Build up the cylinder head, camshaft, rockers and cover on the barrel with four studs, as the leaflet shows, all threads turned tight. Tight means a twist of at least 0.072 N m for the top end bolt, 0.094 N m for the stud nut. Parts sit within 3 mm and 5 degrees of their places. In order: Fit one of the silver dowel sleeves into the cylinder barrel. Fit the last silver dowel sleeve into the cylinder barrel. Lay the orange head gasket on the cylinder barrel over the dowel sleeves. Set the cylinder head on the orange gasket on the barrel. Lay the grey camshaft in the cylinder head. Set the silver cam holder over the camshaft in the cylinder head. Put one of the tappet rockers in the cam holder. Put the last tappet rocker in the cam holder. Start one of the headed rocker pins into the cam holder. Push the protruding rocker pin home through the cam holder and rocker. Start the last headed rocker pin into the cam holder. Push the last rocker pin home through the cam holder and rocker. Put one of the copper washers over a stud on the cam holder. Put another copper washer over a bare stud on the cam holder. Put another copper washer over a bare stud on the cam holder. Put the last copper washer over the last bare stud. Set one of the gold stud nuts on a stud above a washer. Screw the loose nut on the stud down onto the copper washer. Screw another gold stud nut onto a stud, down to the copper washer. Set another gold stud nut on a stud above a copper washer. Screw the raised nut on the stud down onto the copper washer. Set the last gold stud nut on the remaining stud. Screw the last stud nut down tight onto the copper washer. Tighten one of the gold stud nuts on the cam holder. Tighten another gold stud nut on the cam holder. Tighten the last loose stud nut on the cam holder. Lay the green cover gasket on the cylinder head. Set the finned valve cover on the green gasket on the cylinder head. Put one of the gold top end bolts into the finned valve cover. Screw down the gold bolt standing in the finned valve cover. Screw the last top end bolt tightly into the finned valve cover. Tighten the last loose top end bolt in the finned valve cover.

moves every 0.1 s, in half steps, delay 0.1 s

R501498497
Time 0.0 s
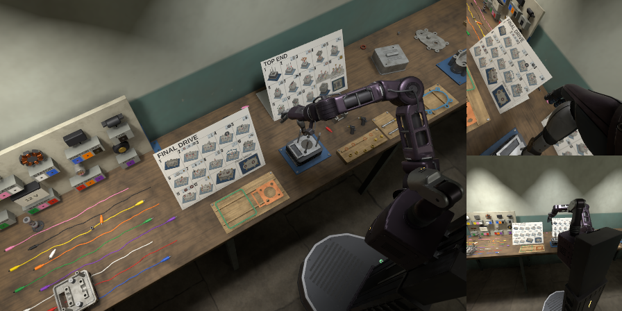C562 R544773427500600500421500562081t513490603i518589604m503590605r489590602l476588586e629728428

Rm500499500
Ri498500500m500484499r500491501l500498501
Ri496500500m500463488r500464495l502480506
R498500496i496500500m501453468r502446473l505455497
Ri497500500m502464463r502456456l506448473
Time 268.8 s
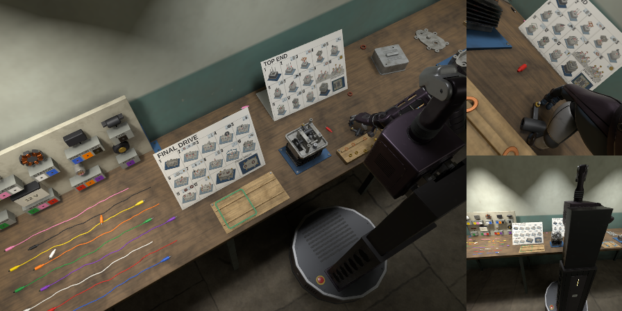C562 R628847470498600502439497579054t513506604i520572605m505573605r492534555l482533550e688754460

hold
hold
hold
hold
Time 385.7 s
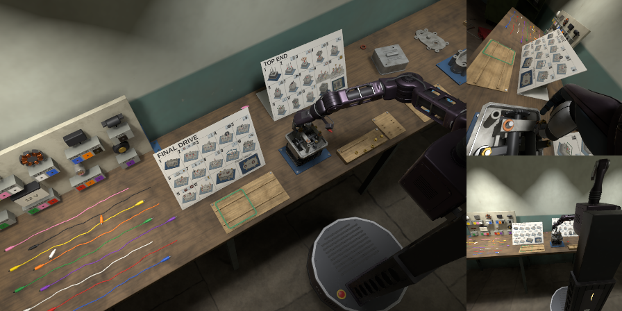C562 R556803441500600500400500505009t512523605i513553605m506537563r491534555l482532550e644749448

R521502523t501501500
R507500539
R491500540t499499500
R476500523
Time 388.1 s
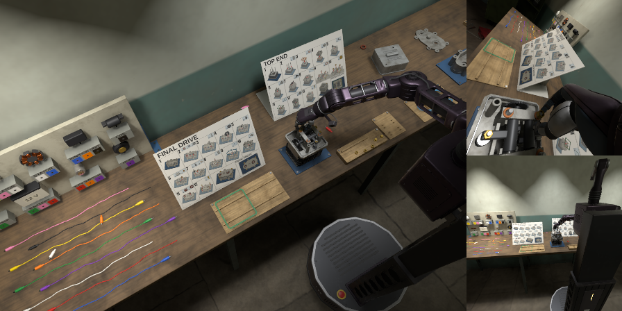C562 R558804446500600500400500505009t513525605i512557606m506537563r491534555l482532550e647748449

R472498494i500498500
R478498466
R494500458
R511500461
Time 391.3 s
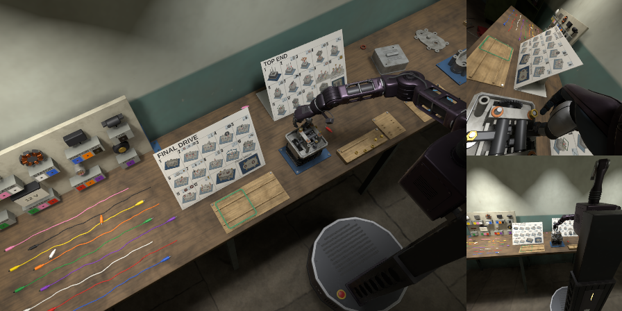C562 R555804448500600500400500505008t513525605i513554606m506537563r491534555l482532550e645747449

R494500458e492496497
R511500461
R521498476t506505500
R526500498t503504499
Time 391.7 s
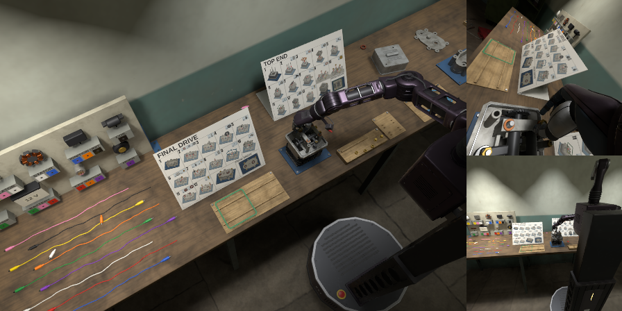C562 R556804441500600500400500505010t512523605i513553605m506537563r491534555l482532550e643747448

R520500521t501501500
R507500537
R491500540
R477500525t499500500
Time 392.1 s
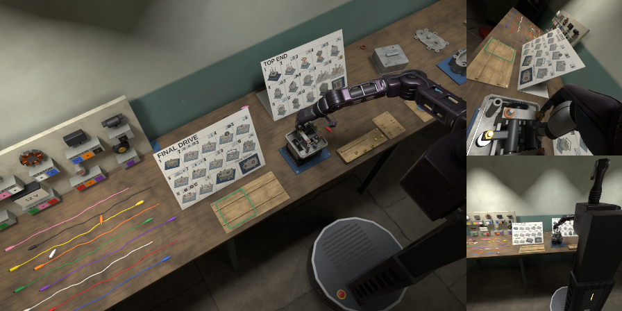C562 R558804445500600500400500505010t513525605i512557606m506537563r491534555l482532550e647747450

R473498505
hold
R495500496
hold
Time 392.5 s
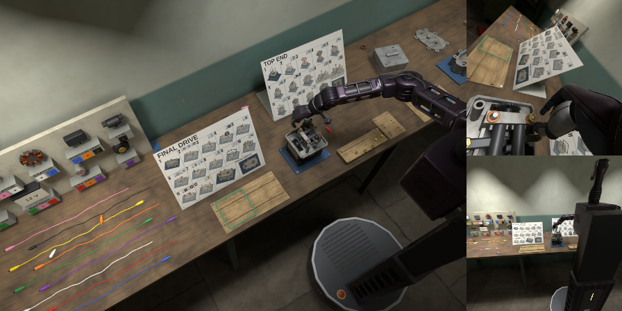C562 R554804447500600500400500505008t512525605i513554605m506537563r491534555l482532550e643747448

hold
R495500478
R494500458
R505498457t501500500
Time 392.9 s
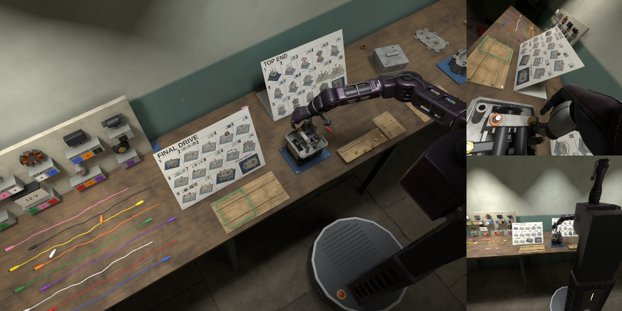C562 R554804445500600500400500505009t509524605i513553605m506537563r491534555l482532550e642747448

R516498465t507502500
R523498488t507505499
R526500511t502502500
R514500531t500501500e513490509
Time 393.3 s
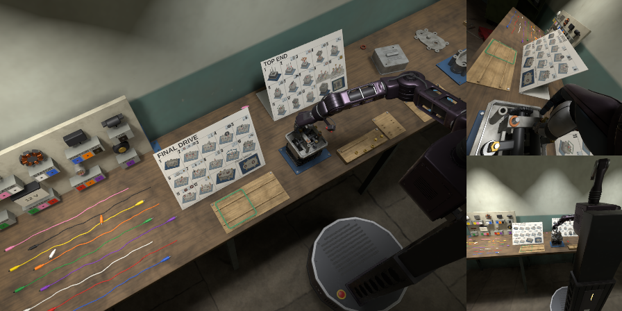C562 R558804441500600500400500505008t514525604i513553605m506537563r491534555l482532550e645747449

R500500540t499500500
R484500535
R471500510i500496499
R474498480
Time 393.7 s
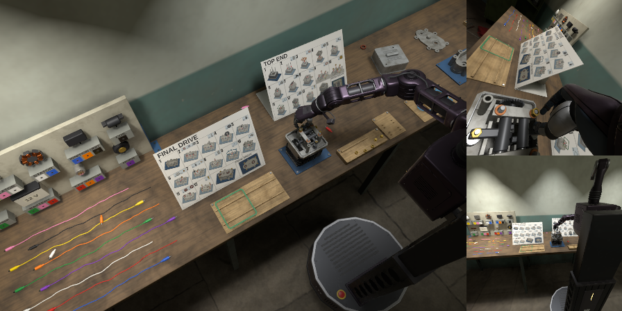C562 R556805448500600500400500505008t513525604i513554606m506537563r491534555l482532550e645746449

R484498459
R503498458
R518500464i500501500
R523500488t506506499
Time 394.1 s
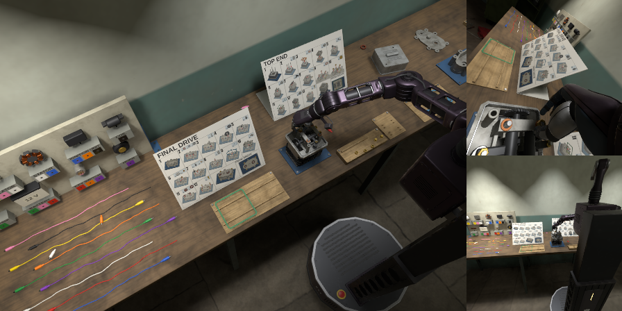C562 R555804441500600500400500505010t511522605i513553605m506537563r491534555l482532550e643747448

R524500512t502502500
R515500530t500501500
R500500540t499500500
R483500533i499496499
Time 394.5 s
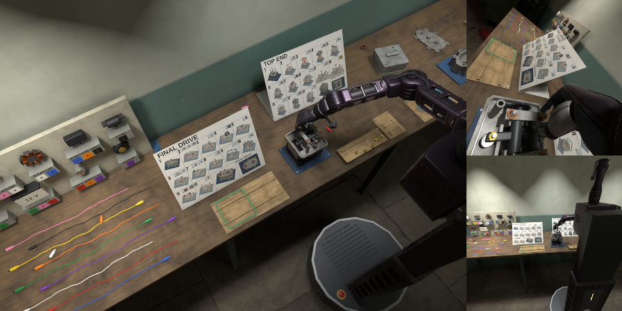C562 R558804444500600500400500505010t513525604i513558606m506537563r491534555l482532550e647747450

R471500508i500495499
R474500480i500499500e472494490
R486498460
R503496458t501500500
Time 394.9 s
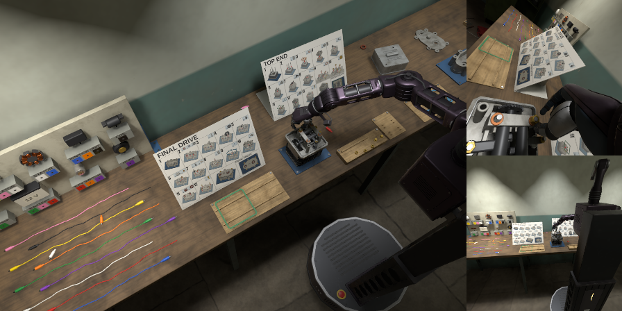C562 R554805445500600500400500505009t509524604i513553605m506537563r491534555l482532550e642746448

R516498465t506503500
R523500488t506505500
R526500511t502502500
R515500530
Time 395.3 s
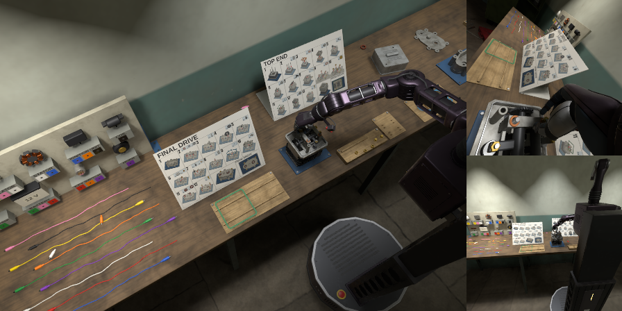C562 R558805441500600500400500505008t513525605i513554605m506537563r491534555l482532550e645746449

R500500540t499500500
R483500533i499496499
R471500508i500495499
R474498480i500499500
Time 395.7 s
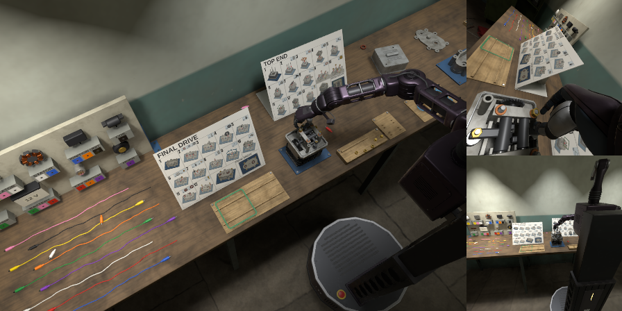C562 R556805447500600500400500505008t513525605i513554605m506537563r491534555l482532550e645746449

R484498461
R504498460
R518500466t507503500
R524500485t507506499e522494511
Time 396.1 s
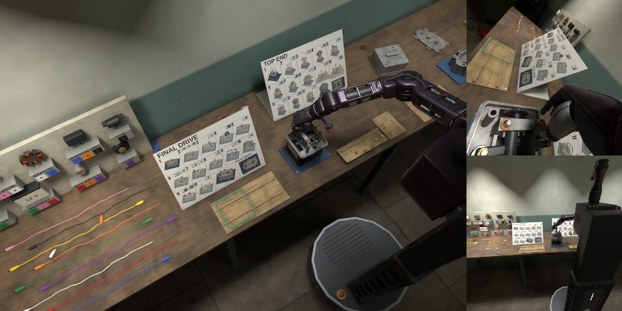C562 R555805441500600500400500505011t510522605i513554605m506537563r491534555l482532550e643746448

R523500511t502502500
R514498531
R500500540t499500500
R484502531i500495499
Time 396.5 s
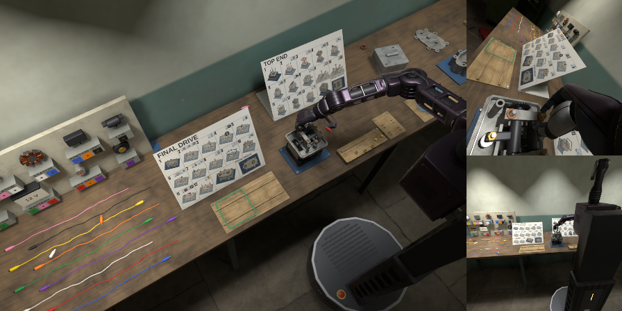C562 R558805444500600500400500505010t514525605i513558606m506537563r491534555l482532550e646745450

R471500508
R474498480i500499500
R486498460
R503500458t501500500
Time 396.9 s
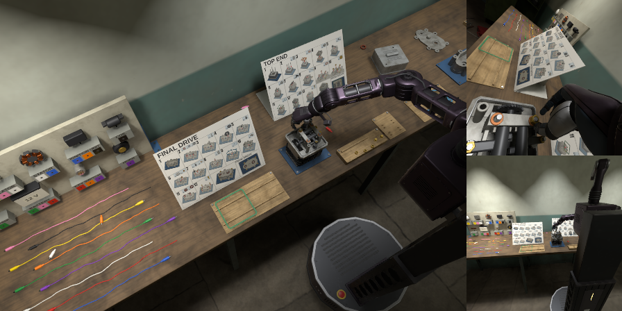C562 R554805445500600500400500505009t509524604i513553605m506537563r491534555l482532550e642746448

R516500465
R523498488t506505500
R526500511
R515500530t501501500
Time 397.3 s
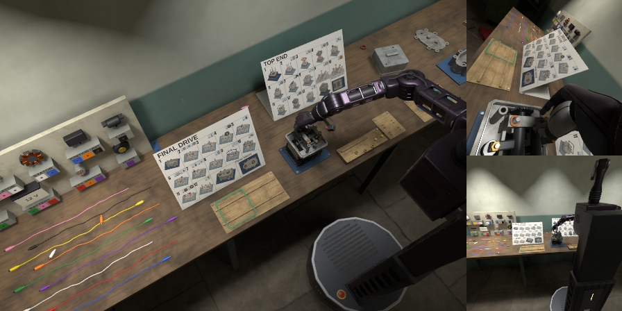C562 R558805441500600500400500505008t513525605i513554606m506537563r491534555l482532550e645746449

R499500538t499500500
R482500536
R471500510i500495499e465490489
R474500480i500499500e472492490
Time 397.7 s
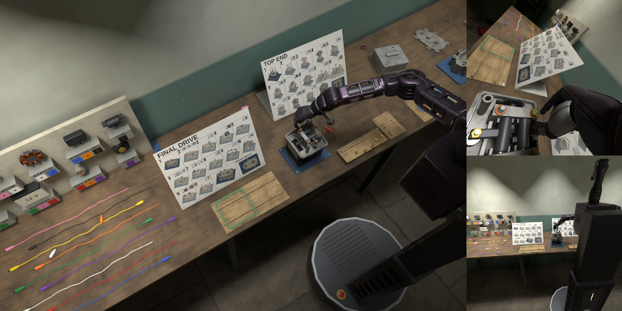C562 R556805448500600500400500505008t513525605i513554606m506537563r491534555l482532550e645746449

R484498461e483498493
R504498460e503502501
R518498464t507502500
R525498483t509505499
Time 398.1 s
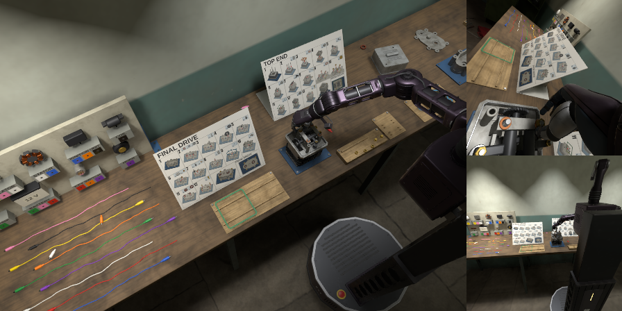C562 R555805442500600500400500505011t508522605i513554606m506537563r491534555l482532550e642745448

R525500510
R514502531t500501500
R499500541t499499500
R483502538i499499499
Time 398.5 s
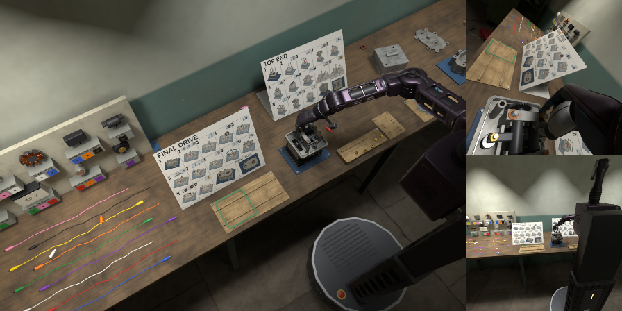C562 R558805443500600500400500504009t514526604i514556606m506537563r491534555l482532550e646745450

R473502514i499496498
R474500480i500499499
R484496461
R502486472
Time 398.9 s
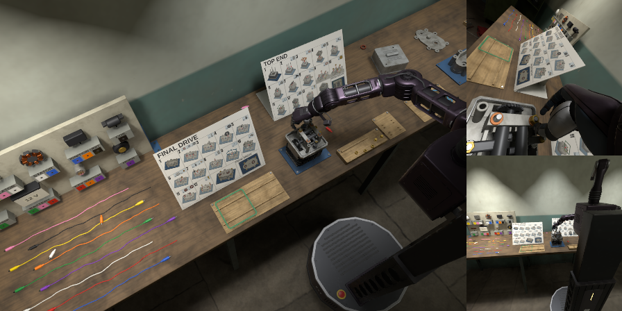C562 R554805445500600500400500505010t510523604i513553605m506537563r491534555l482532550e642745448

R511478490t506504500
R511482499
R508494503
R505500502t500501500
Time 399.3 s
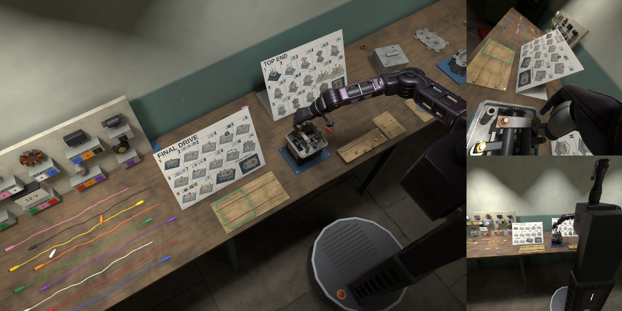C562 R556802443500600500400500505008t513525604i513553605m506537563r491534555l482532550e644744449

hold
hold
hold
R529476494500506500500t500497500i500503500
R560458490500512500500e560470530
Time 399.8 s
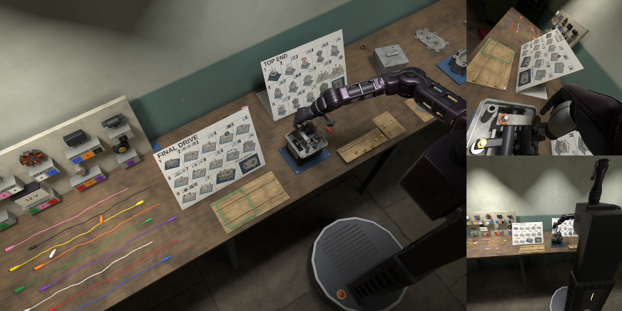C562 R556802444500600500400500505007t513525604i513553605m506537563r491534555l482532550e644744450

R588468487500518500500
R603490486499522498500
R605518485499522498500
R598540486499522498500
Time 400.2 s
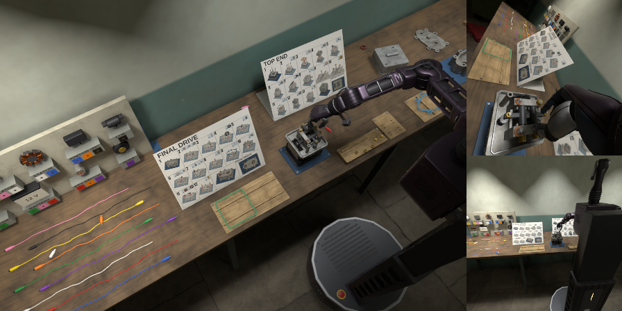C562 R573796442500600500402500517011t513523604i513556605m506537563r491534555l482532550e660740455

R589558486499520498500
R583568487500518500500
R580574486500516500500e570546482
R580574486502516499500e567542477
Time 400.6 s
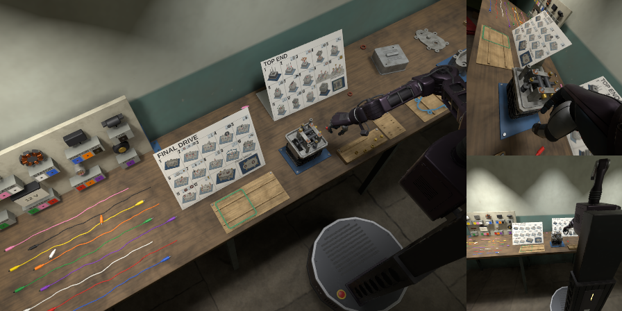C562 R594808439500600500405500532012t513522604i513556605m506537563r491534555l482532550e678750454

R580574489501518497500
R580574489499518498500
R580574489500516500500
R573568489500516500500
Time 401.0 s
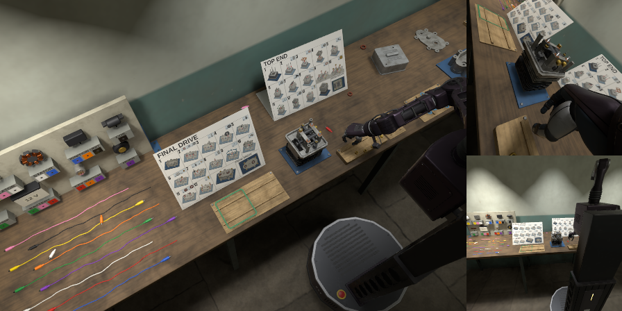C562 R611824437501600500410500544012t513522604i513556605m506537563r491534555l482532550e693759448

R546542492
R513514495
hold
hold
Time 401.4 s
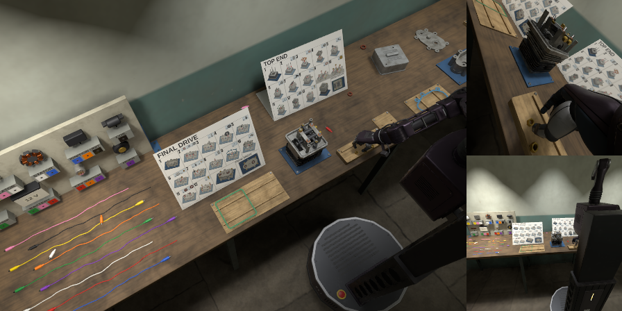C562 R622834436500600500414500551012t513522604i513556605m506537563r491534555l482532550e701764443

hold
hold
R498498501
hold
hold
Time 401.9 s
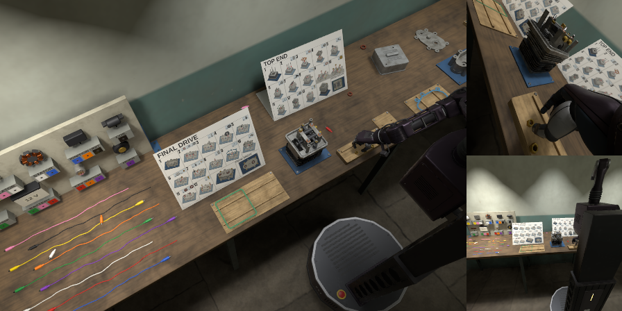C562 R622834436500600500414500551012t513522604i513556605m506537563r491534555l482532550e701763443

hold
R499522498500502500500
R499542498e492518493
R497540499
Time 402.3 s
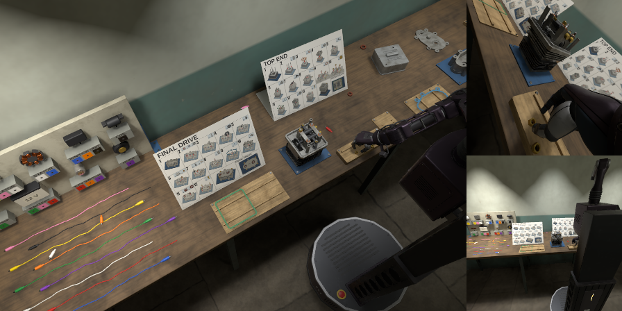C562 R622837436500600500414500551012t513522604i513556605m506537563r491534555l482532550e701764443

R498528501
R499514498
hold
hold
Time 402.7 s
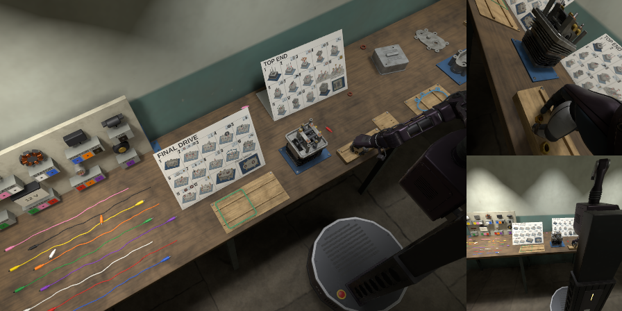C562 R621842436500600500414500551012t513522604i513556605m506537563r491534555l482532550e699767441

hold
R500500500t500505500i500497500
hold
hold
Rt500504500i500497500
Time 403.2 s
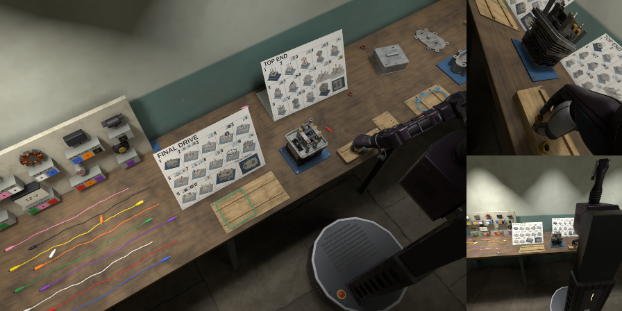C562 R622842436500600500414500551007t513526604i513554605m506537563r491534555l482532550e699767441

Rt500504500
Ri500497500
Rt500501500i499500500
Rt500505498i501496498m500500499r500500499l500501499
Rt500508497i501492497m500500497r500500497l501500498
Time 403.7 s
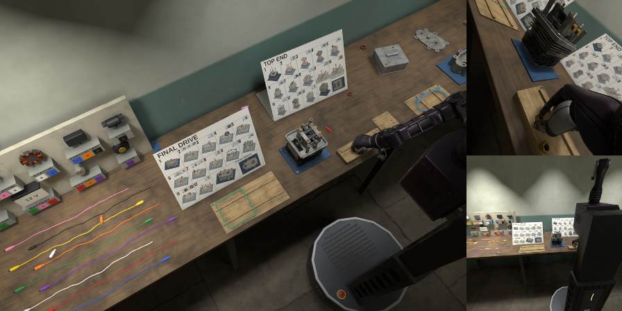C562 R622842436500600500414500551003t513529605i513552605m506537563r491534555l482532550e699767441

hold
Rm500500497l501500498
Rm500500497r500500498l501500498
Rt501507498r500500498
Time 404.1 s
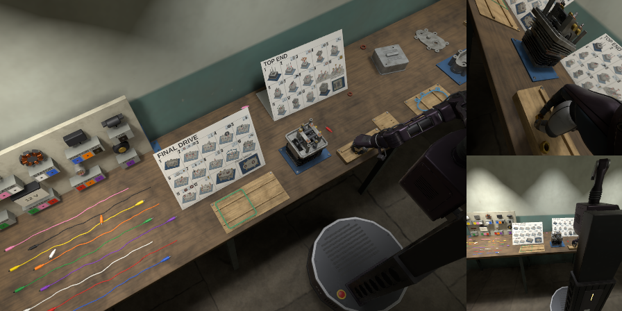C562 R622842436500600500414500551002t513530604i513551604m506537559r491534553l483533547e699767441

Rm500500497r500500498l500500498
R497490499
R496476500m500500497r500500498l500500498
R487450502501496502500
R475422504501490502500
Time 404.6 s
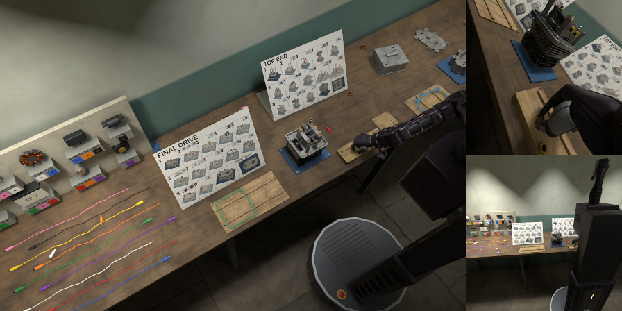C562 R621840436500600500414500551002t513530604i513551604m506537556r492533550l482533545e700766442

R465404507500486500500m500501498r500501498l500501499e485446537
R462398508499486498500e477438539
R462400508499486498500e479440533
R462400508500486500500e475438531
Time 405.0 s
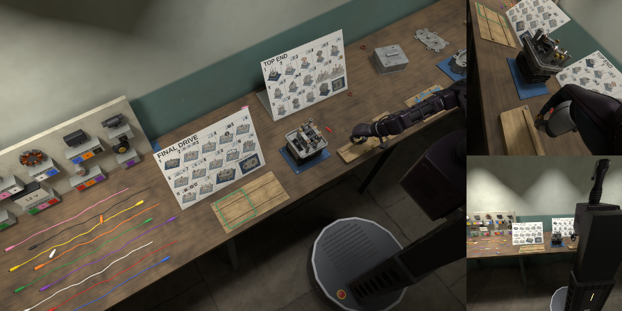C562 R615821438500600500410500544002t513530604i513551604m506538553r492534548l482534544e697756449

R452406511500482500500
R436416515500476500500
R421434520500470500500
R408458522500466500500
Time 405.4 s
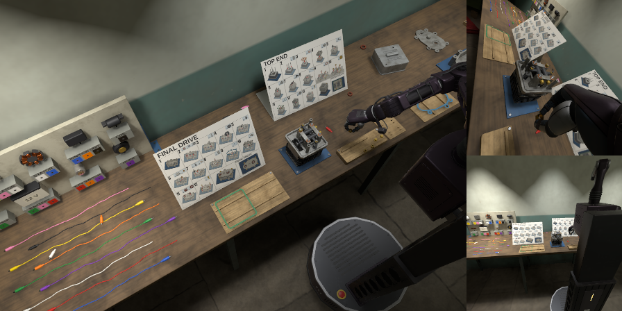C562 R604800441500600500405500530002t513530604i513551604m506538553r492534548l482534543e689743455

R400476524500462500500
R398494525500462500500
R399510527500462500500
R401526526501462502500
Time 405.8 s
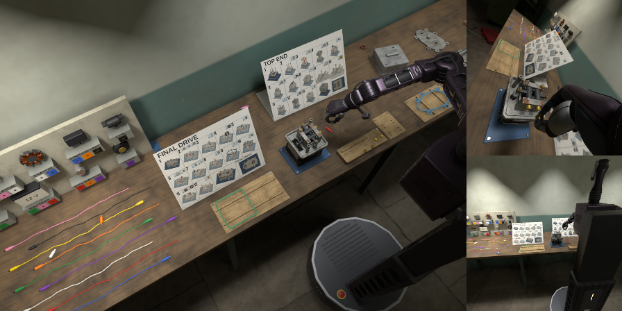C562 R584795447500600500400500504002t513530604i513551604m506538553r492534548l482534543e671735458

R426526518501472502500
R467516506
hold
hold
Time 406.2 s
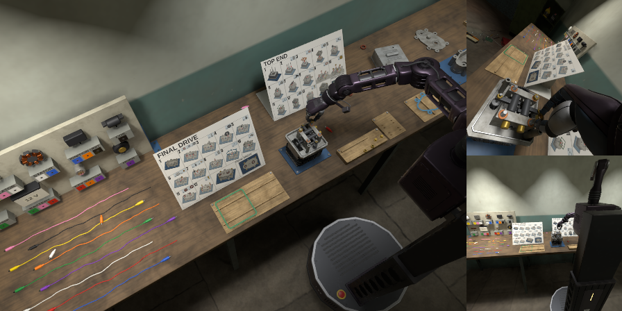C562 R568799451500600500401500484002t513530604i513551604m506538553r492534548l482534543e655738455

hold
hold
R498502496
R500502496
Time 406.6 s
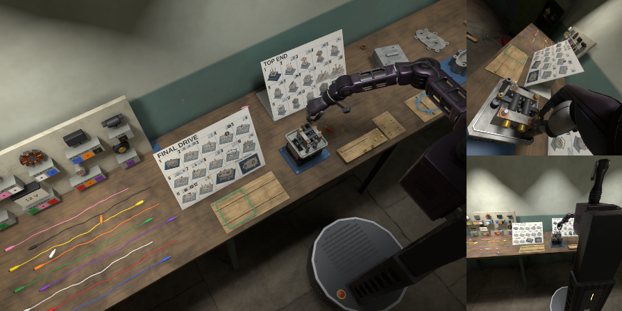C562 R569799451500600500401500484002t513530604i513551604m506538553r492534548l482534543e655738455

hold
hold
hold
R501506497
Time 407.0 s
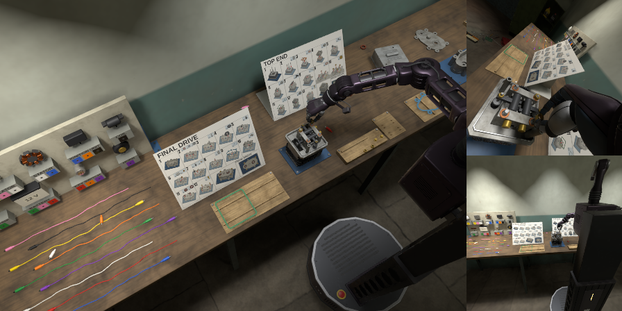C562 R569799451500600500401500484002t513530604i513551604m506538553r492534548l482534543e655739455

R501512497500498500500
R501510497
hold
hold
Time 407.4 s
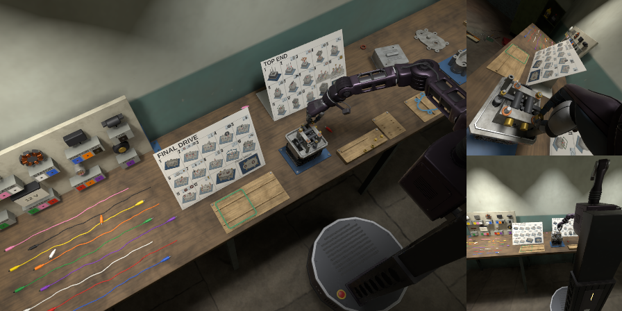C562 R569801451500600500401500483002t513530604i513551604m506538553r492534548l482534543e655740454

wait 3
R500496496
hold
hold
R499498498
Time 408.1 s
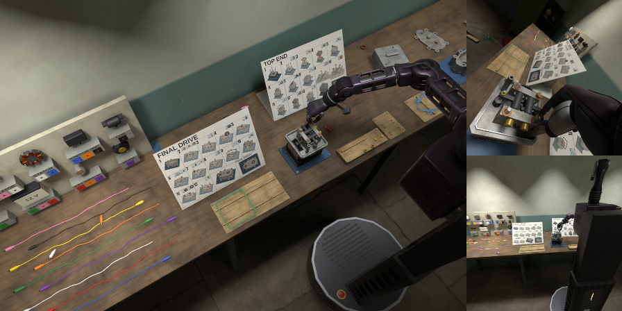C562 R569801451500600500401500483002t513530604i513551604m506538553r492534548l482534543e656740454

hold
R499500498500502500500
R498504496500512500500
R498506496502522499500e498488501
R498508496502528499500
R498508496500526500500
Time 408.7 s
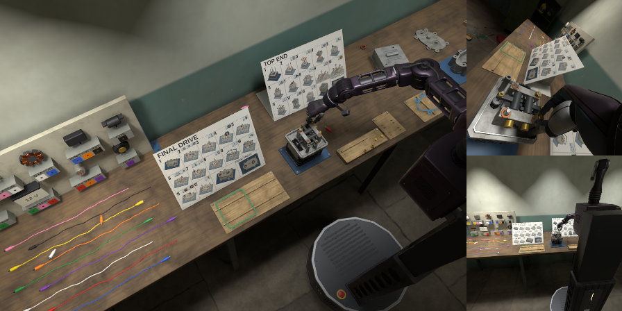C562 R569802451500600500400500492002t513530604i513551604m506538553r492534548l482534543e655739455

R499506498500516500500
hold
hold
hold
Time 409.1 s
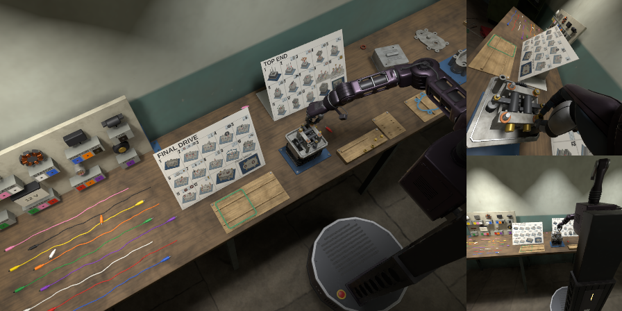C562 R569803451500600500400500504003t513530604i513551604m506538553r492534548l482534543e655739454

Rt501504499i501497499
Rt500501500i500499500
R498498487t500499500i500501500
R497498472
R502500472
R515500494t500498500i500499500m500500501r500500501l500500501
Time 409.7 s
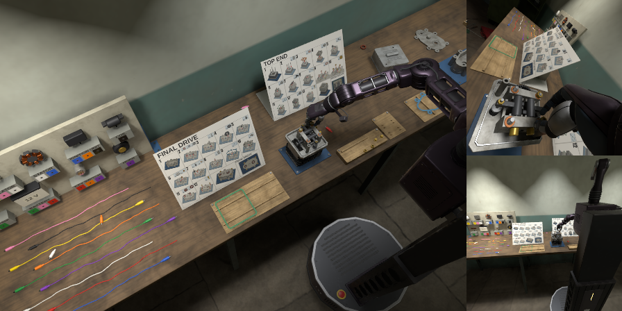C562 R569803448500600500400500504004t513529604i513552604m506538553r492534548l482534543e655739454

R519500520t500497500i500500501m500501503l500499502
R507498537m500500504r500499505l500499504e506490504
R491500539500502500500t500498500m499500505e488490499
R476502528m499499504
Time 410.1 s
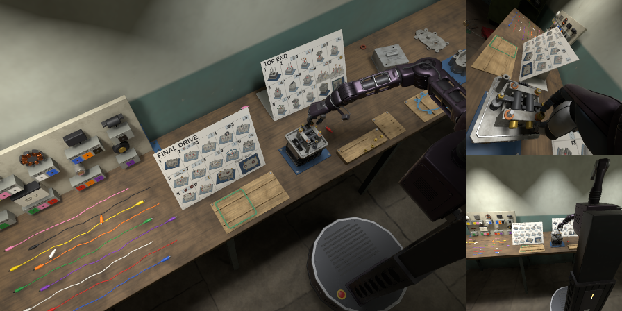C562 R570803452500600500400500504009t513526604i513557606m506538556r492534551l482533546e657738455

R472500498m500500502l501500501
R478498466i500500499m500500502r500500502l501500501
R493498456i500501500l500500501
R510498459l500500501
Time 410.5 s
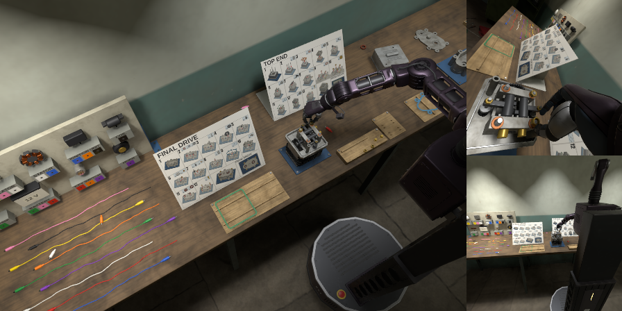C562 R566803451500600500400500505011t507522604i513553605m505538559r492533554l482533548e653738454

R521500476t506505500m500500501l500500501
R527500500l500500501
R521500523r500500501l500500501
R506500538t499500500m500499501
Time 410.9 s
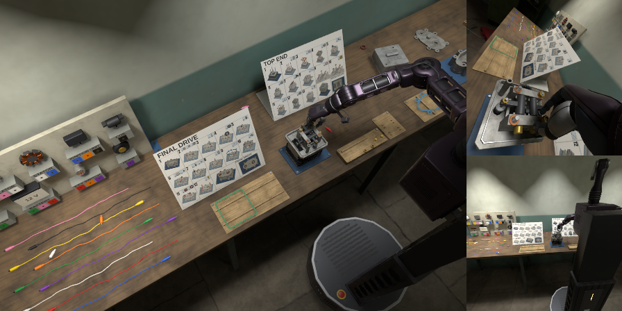C562 R571803448500600500400500504008t513525605i513554606m505538561r492533554l482533549e656738455

R491500539t499500500
R476500523i499495499
R472500494m500500501
R478500466
